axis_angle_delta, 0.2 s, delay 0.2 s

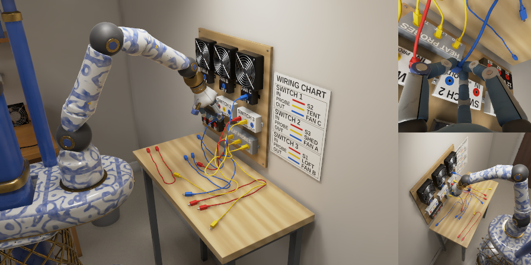R 585 111 200, 45 11 -89, -27 96 -2, 5, tips 0 -22 145, 4 0 146, -6 1 147. Base. Camera 179 -1123 771, 23 87 -44, 96 -28 -4

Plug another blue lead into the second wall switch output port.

position: 1.6 1.2 1.1; rotation: 0.08 -0.23 -0.97 5.1; gripper: 2.4; thumb: 0.0 2.1 -1.0; index: -2.9 -1.5 -2.6; middle: 3.1 -1.6 -2.7
base: 0.0 0.0 0.0
